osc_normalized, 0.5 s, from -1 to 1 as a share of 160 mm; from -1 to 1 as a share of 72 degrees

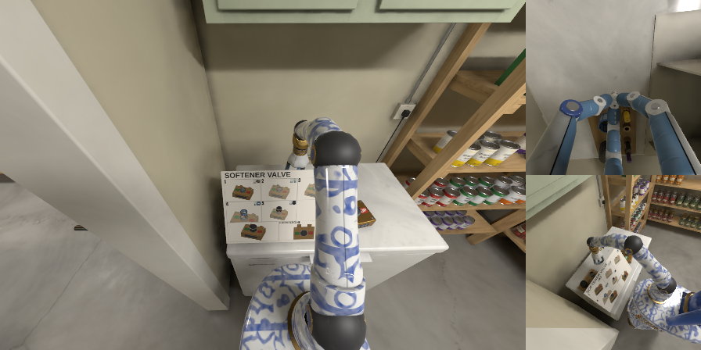R 600 -20 97, -2 0 -100, -82 58 1, 9, tips 0 -10 146, 11 7 146, -11 7 146. Base. Camera 21 149 703, 70 -2 -71, -3 -100 0

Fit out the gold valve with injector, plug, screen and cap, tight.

[-0.050, -0.617, 0.012, -0.004, -0.004, -0.200, 1.00, 0.000, 0.000, 0.000, 0.000, 0.000, 0.000, 0.000, 0.000, 0.000, 0.000, 0.000, 0.000]
